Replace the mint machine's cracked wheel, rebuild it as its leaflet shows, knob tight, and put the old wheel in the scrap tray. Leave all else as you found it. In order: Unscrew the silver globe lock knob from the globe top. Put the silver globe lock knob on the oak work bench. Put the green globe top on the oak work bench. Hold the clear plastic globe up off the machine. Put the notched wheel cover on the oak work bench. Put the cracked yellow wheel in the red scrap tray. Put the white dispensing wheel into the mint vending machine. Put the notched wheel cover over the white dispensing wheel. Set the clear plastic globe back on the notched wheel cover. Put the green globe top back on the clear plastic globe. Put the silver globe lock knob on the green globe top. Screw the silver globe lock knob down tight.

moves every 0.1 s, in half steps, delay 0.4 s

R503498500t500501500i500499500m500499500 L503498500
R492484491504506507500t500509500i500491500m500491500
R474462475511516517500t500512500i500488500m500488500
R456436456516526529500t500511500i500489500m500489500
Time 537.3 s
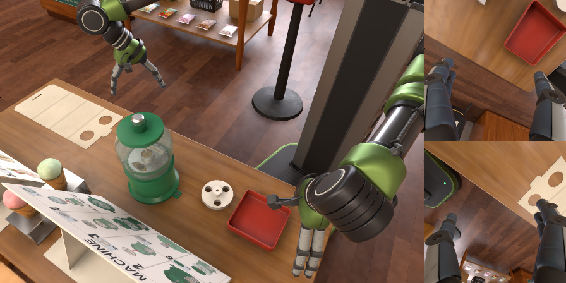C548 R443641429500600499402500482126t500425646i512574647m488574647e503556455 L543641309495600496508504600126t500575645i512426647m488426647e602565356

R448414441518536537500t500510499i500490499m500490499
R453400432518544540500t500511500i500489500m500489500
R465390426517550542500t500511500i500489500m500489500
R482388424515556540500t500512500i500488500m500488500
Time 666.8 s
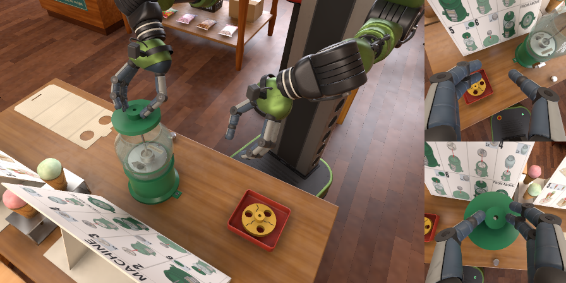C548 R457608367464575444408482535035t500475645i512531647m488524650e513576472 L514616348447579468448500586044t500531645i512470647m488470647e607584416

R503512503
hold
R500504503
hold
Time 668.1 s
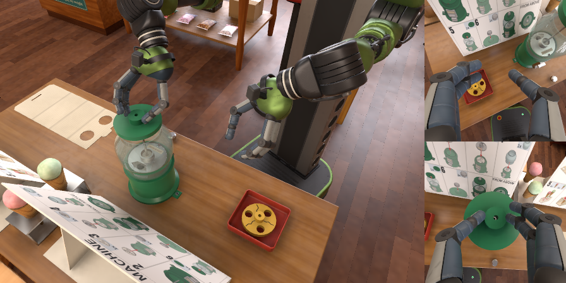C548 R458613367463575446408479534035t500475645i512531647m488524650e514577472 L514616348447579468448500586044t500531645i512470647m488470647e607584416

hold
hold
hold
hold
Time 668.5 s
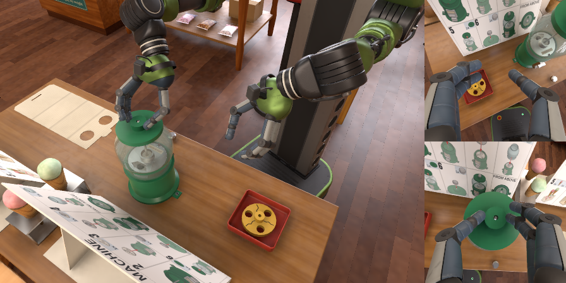C548 R458618367463575446408479534035t500475645i512531647m488524650e514577473 L514616348447579468448500586044t500531645i512470647m488470647e607584416

Rt500499500m500495499
R503498503500498500500t500501500m500499500
Rt500499500i500502500m500502500
R503496506500500500500t500498500i500503500m500503500
R508478514t500496500i500505500m500504499
R517458530501504499500t500494500i500506500m500507498
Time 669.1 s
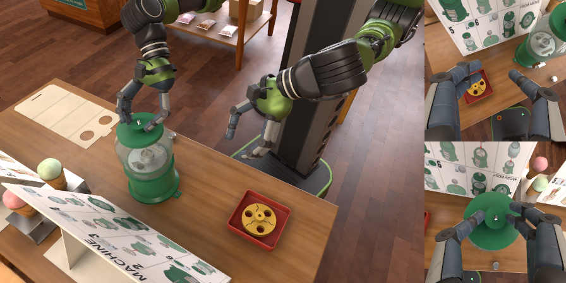C548 R458619367463575446408479534036t500474645i512531647m488524650e514577473 L514616348447579468448500586044t500531645i512470647m488470647e607584416

R528452556509508495500t500496500i500502500m500508498
R534464581517512489500i500498500m500505498
R533500600525518485500i500495500m500502499
R527536609529520481500m500499499
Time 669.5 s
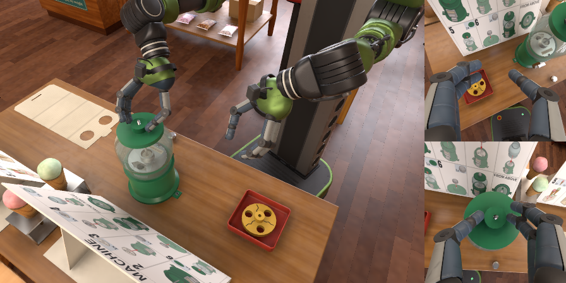C548 R458617368463575446408479534042t500471645i512534647m488527649e515577474 L514616348447579468448500586044t500531645i512470647m488470647e607584416

R523570610533524480500
R519588605535524479500
R516602597535524479500
R515610590535524479500
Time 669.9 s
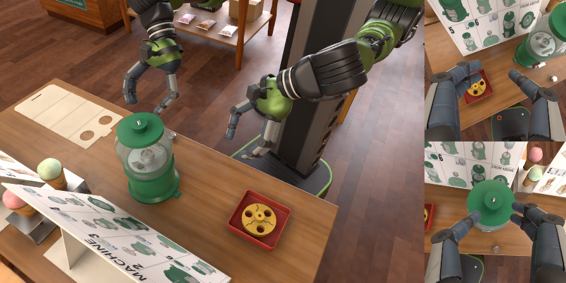C548 R464614382464583457410481539047t500468645i512533647m488532647e520580480 L514616348447579468448500586044t500531645i512470647m488470647e607584416

R511618580535524479500
R511624571533524477500
R506628560533524477500
R505628547532524479500
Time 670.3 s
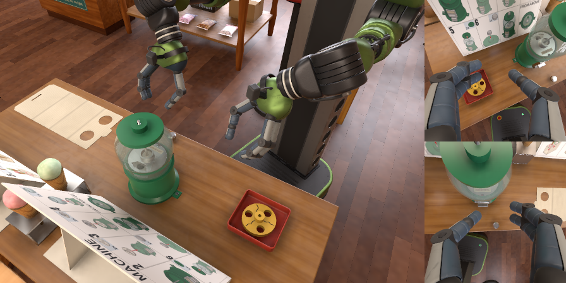C548 R466629398470593477413484547046t500468645i512532647m488531647e523582485 L514616348447579468448500586044t500531645i512470647m488470647e607584416

R504618531529520481500
R504598519525516485500
R502566511516510491500
hold
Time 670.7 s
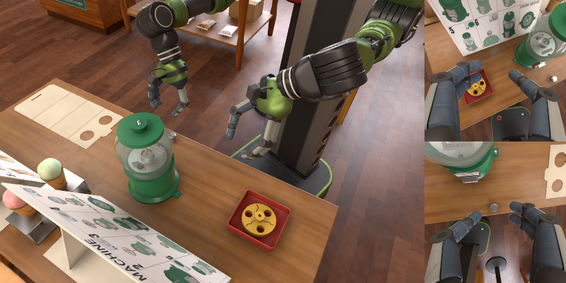C548 R467647407479598495417485554046t500468645i512532647m488531647e521581484 L514616348447579468448500586044t500531645i512470647m488470647e607584416

hold
hold
hold
hold
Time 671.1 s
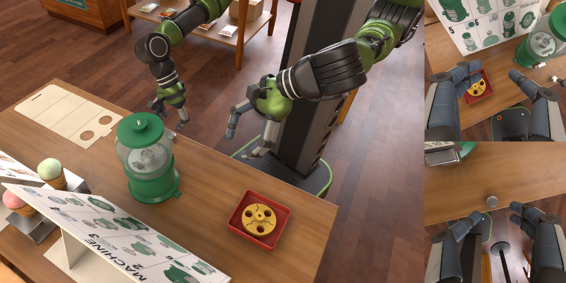C548 R468662411487599510421484559046t500468645i512532647m488531647e516579478 L514616348447579468448500586044t500531645i512470647m488470647e607584416

hold
hold
hold
R500498500
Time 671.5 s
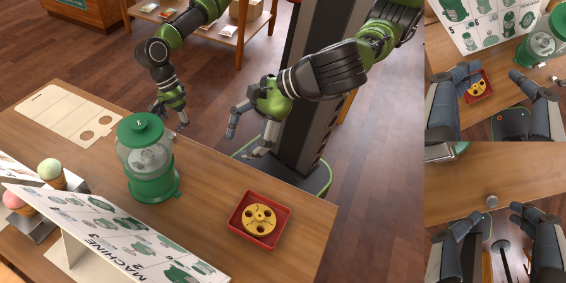C548 R468663411487599510421484560046t500468645i512532647m488531647e516579478 L514616348447579468448500586044t500531645i512470647m488470647e607584416

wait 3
R500528500t500504500i500496500m500495500
R499554501t500505499i500496499m500496499
R499570501t500517496i500487497m500487497
R499566501t500504499i500497499m500496499
R499552501t500513497i500489498m500489498
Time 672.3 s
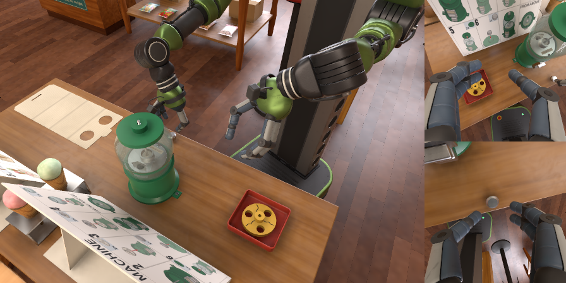C548 R468663410487599510421484559045t500469645i512531647m488531647e515578478 L514616348447579468448500586044t500531645i512470647m488470647e607584416

R500538503t500493502i500504501m500504501
R501522501
R503512503t500489503i500506502
Rt500495501m500503501
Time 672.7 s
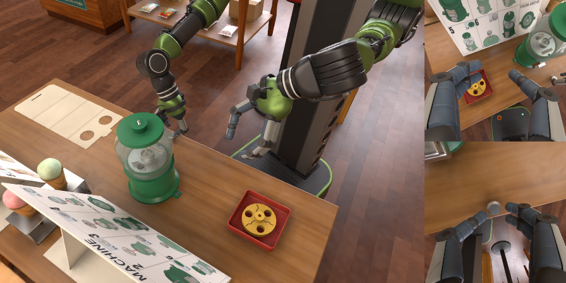C548 R467673410487599510421484559027t500479643i512523645m488523645e511576473 L514616348447579468448500586044t500531645i512470647m488470647e607584416

hold
hold
Rt500503500i500496500m500496500
Rt500510500i500488500m500489500
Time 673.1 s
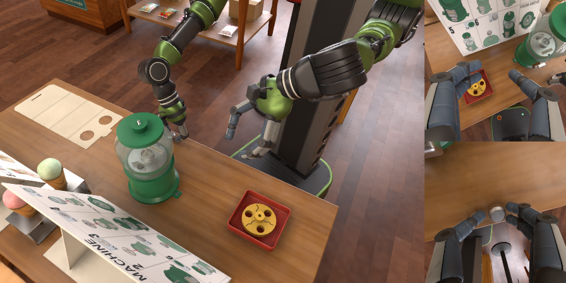C548 R467677410487599510421484559036t500473645i512527647m488526646e510575472 L514616348447579468448500586044t500531645i512470647m488470647e607584416

Rt500508498i500493498m500493498
Rt500520492i500484494m500484494
Rt500529484i500477489m500478490
Rt500530483i500475489m500477490
Rt500530484i500473489m500476490
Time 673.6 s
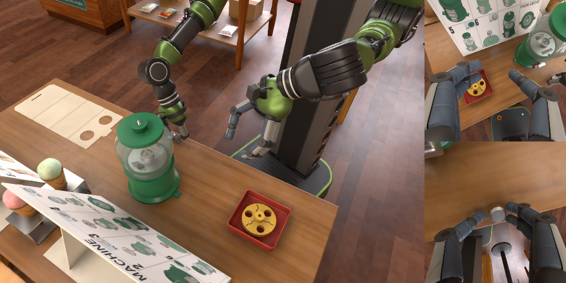C548 R467677410487599510421484559026t500478645i512521647m488521647e510575472 L514616348447579468448500586044t500531645i512470647m488470647e607584416

hold
Ri500473488
Rt500528485
hold
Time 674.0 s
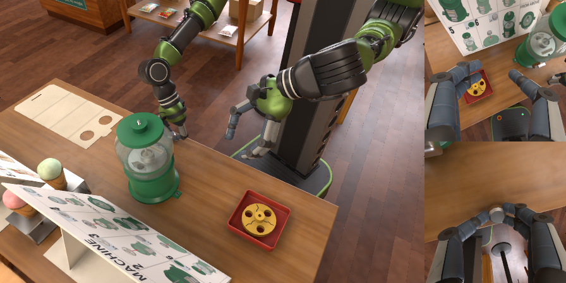C548 R467677410487599510421484559018t500483642i512519645m488518645e510575472 L514616348447579468448500586044t500531645i512470647m488470647e607584416

hold
R501494501 L501494501
R501480501e497480497 L501482501e497482497
R501464501e497464497 L501464501e497466497
R501454501e496450496 L501454501e497452497
R501456501e496452496 L503456503e497456497
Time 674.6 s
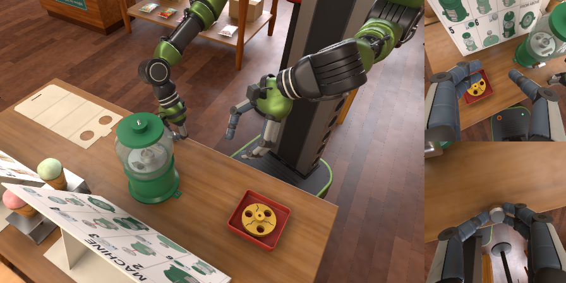C548 R467677410487599510421484559018t500483642i512519646m488518645e510575472 L514616348447579468448500586044t500531645i512470647m488470647e607584416

Re496468496
hold
hold
R501496501
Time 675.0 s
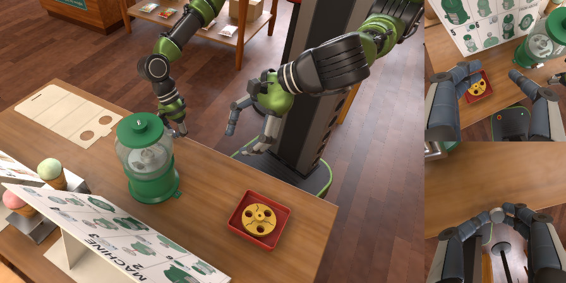C548 R467672410487599510421484559018t500483642i512519646m488518645e510570472 L514611348447579468448500586044t500531645i512470647m488470647e607578416

hold
hold
hold
R477478516500494500500
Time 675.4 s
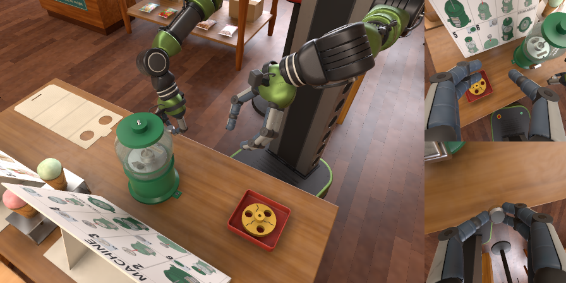C548 R467669410487599510421484559018t500483642i512519646m488518645e510568472 L514609348447579468448500586044t500531645i512470647m488470647e608576417

R452456528500488500500 L501498501
R438422527500482500500
R446398518500480500500
R466380499501478501500
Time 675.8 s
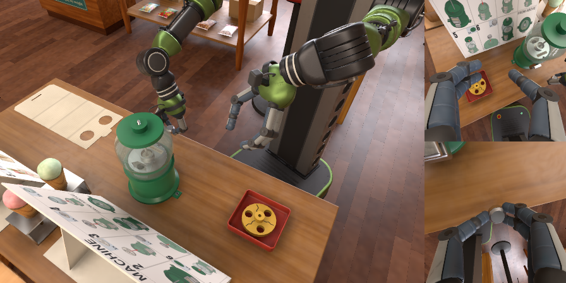C548 R467669411487599510421484559018t500483642i512519646m488518645e510568472 L514608348447579468448500586044t500531645i512470647m488470647e608576417

R485372481501476501500
R501370463503476500500
R513372450503476500500
R521376437501476499500
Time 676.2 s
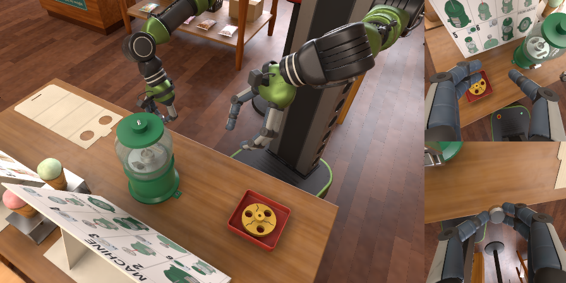C548 R458653413486599507415484550018t500483642i512519646m488518645e510569475 L514608348447579468448500586044t500531645i512470647m488470647e608576417

R525382427500474500500
R526390419500474500500t500527486i500472487m500475489
R525396412500474500500
R521406402500476500500
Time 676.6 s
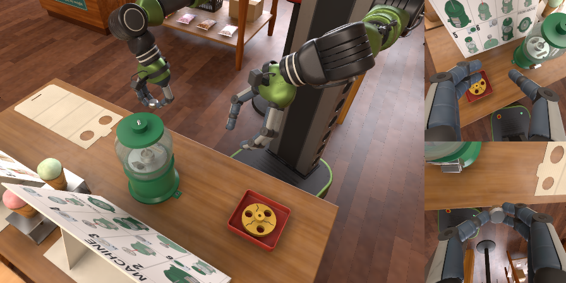C548 R459636407485599507410484539018t500483642i512519646m488518645e510568473 L514608348447579468448500586044t500531645i512470647m488470647e608576417

R514418394501476499500
R502436384501476499500
R489454382500476500500
R479476392500480500500
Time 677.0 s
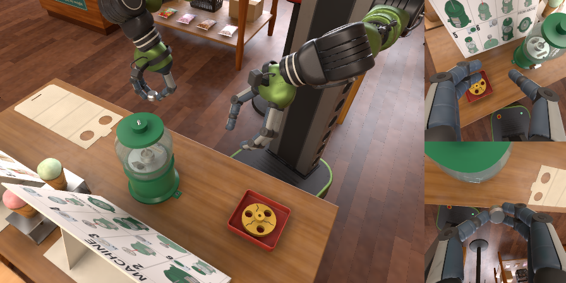C548 R462620393484599504405483526018t500483642i512519646m488517645e507564464 L514608348447579468448500586044t500531645i512470647m488470647e608576417

R475492411500484500500
R481500444499488499500
hold
R496498493
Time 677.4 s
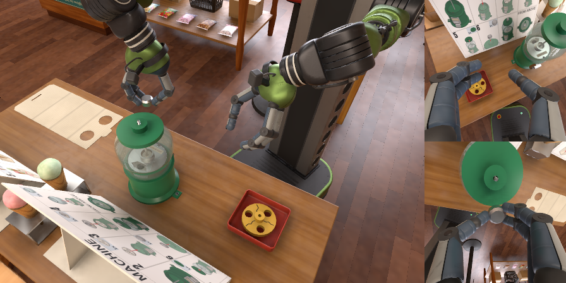C548 R461612375484599503402484514018t500483642i512519646m488517645e501552448 L514609348447579468448500586044t500531645i512470647m488470647e608576417

R499496501499500501500
R500496503
hold
hold
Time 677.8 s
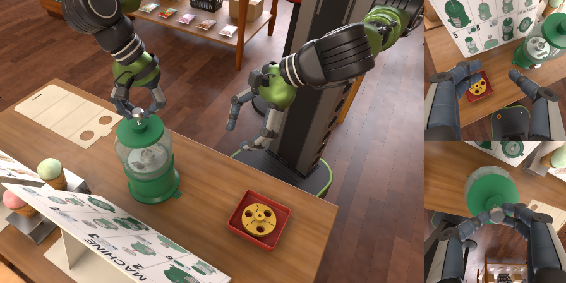C548 R459612368485599502402484509018t500483642i512519646m488517645e497543441 L514609347447579468448500586044t500531645i512470647m488470647e608576417

R501502501
R500506503
R501508504
R501510504
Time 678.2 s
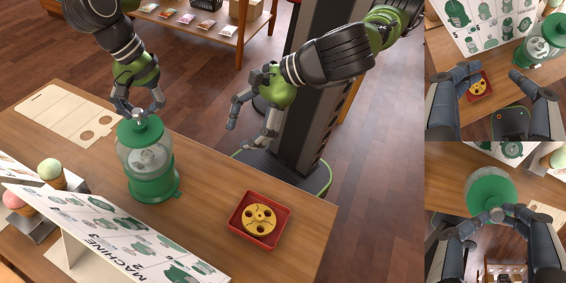C548 R459612368484599502402484510018t500483642i512519646m488517645e497543441 L514608348447579468448500586044t500531645i512470647m488470647e608576417

R501512504
R501512504
R503510503
hold
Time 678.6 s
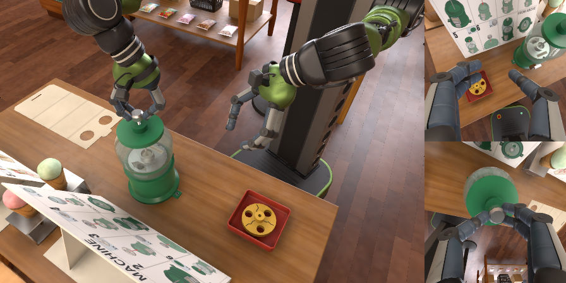C548 R459614368484599502402484510018t500483642i512519646m488517645e497542440 L514608348447579468448500586044t500531645i512470647m488470647e608576417

hold
hold
R501498501500542500500
R501498499500584500500
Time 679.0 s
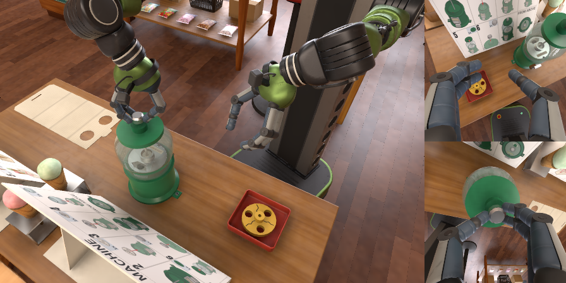C548 R458615367484599502402484510018t500483642i512519646m488517645e496542440 L514609348447579468448500586044t500531645i512470647m488470647e608576417

R501498499500620500500
R500498497500634500500
R499498499500638500500t500527487i500472486
R499500499497640500500
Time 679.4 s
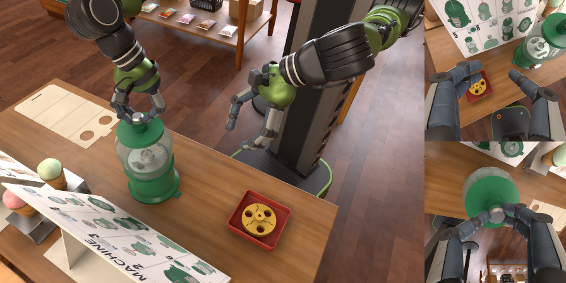C548 R458615367484599505405483525018t500483642i512519646m488517645e497543441 L514608348447579468448500586044t500531645i512470647m488470647e608576417

R497498500497642500500
R497498500499642501500
R496500501499642501500
R496498501499634501500
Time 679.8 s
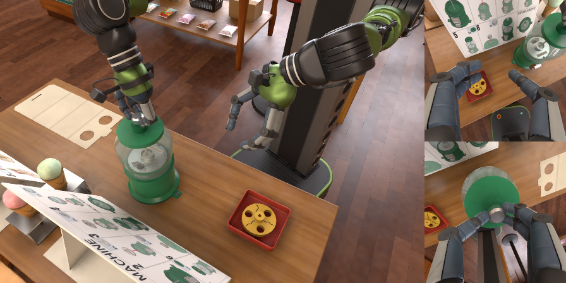C548 R458615367491598515445483581018t500483643i512519645m488517645e500549446 L514608348447579468448500586044t500531645i512470647m488470647e608576417

R499494501499600501500
R499490501
hold
R501490501
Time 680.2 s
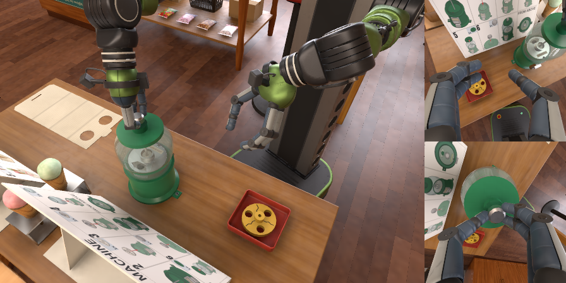C548 R457615367503599517515483597018t500483643i512518645m488517645e504553449 L514608348447579468448500586044t500531645i512470647m488470647e608576417

hold
hold
hold
R501490501t500515494i500485494m500487495
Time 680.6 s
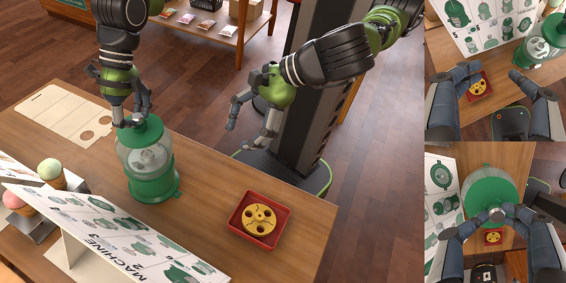C548 R457615367507599515539484591018t500482643i512518645m488517645e505554449 L514609348447579468448500586044t500531645i512470647m488470647e608576417

R501488504500498500500t500501500i500499500m500499500
R501488504500494500500t500499500i500501500m500501500
R503490503500484500500t500498500i500502500m500503500
R503494503500446500500t500497499i500503499m500503499
R506500503500402500500m500503499
R504502504500368500500t500498500
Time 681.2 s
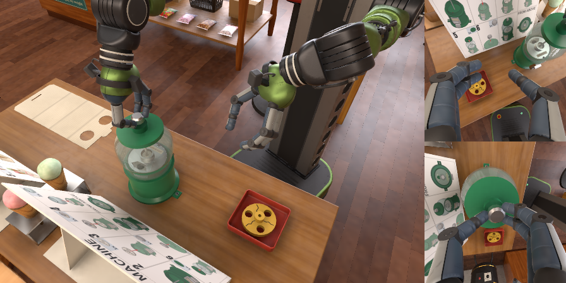C548 R457615367507599515539484591021t500481644i512520646m488518646e505555449 L514608348447579468448500586044t500531645i512470647m488470647e608576417

R506502503500350500500t500499500
R504500502499342499500
R506500503499340499500
R506498503497340497500
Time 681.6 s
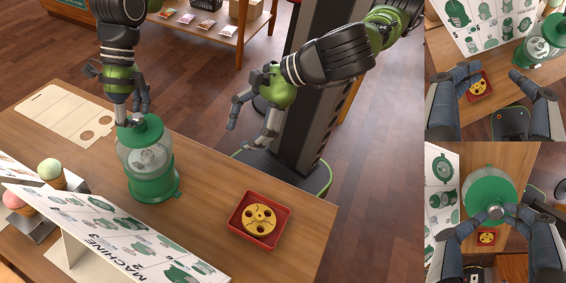C548 R458614367500599517500483599028t500477643i512523645m488522645e503553449 L514608348447579468448500586044t500531645i512470647m488470647e608576417

R505498506497340497500i500501500m500502500
R505496506500340497500
R504496507500340497500t500500501i500501501m500502501
R503496506500340497500t500498501i500502501m500502501
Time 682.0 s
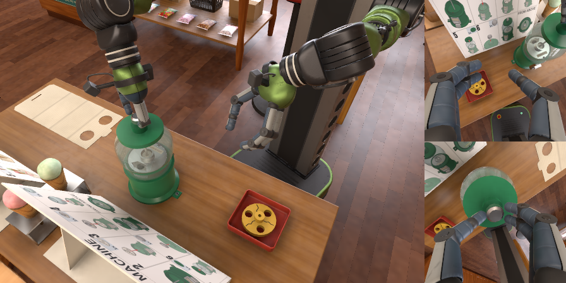C548 R458615367487598512427482566029t500477643i512523645m488522645e499548445 L514608348447579468448500586044t500531645i512470647m488470647e608576417

R503498506500340497500t500497502m500502501
R501498507501340499500
R503498509501338499500t500498501
R503496509503338500500i500501500
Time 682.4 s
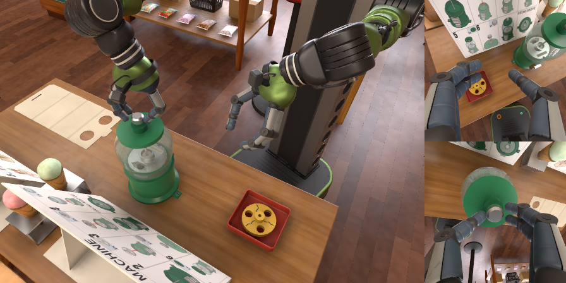C548 R458615368483598500402483498031t500476644i512524646m488524646e496540439 L514608348447579468448500586044t500531645i512470647m488470647e608576417

R503496509503340500500t500499500m500501500
R501496507503340500500
R500498506503340500500
R497500506501340501500
